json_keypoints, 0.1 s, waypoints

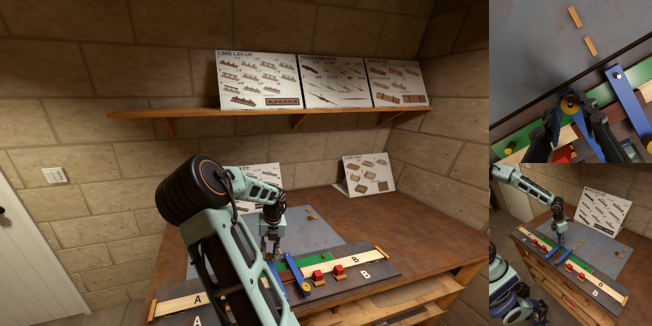R 442 -92 91, 0 0 -100, -27 -96 0, 29. Base. Camera 10 114 691, 90 -21 -39, -23 -97 0
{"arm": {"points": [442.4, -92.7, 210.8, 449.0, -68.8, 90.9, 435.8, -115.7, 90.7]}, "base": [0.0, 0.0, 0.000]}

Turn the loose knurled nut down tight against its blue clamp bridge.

{"arm": {"points": [443.1, -93.9, 210.9, 449.1, -64.7, 91.0, 437.1, -122.3, 90.8]}, "base": [-0.4, 0.2, 0.000]}
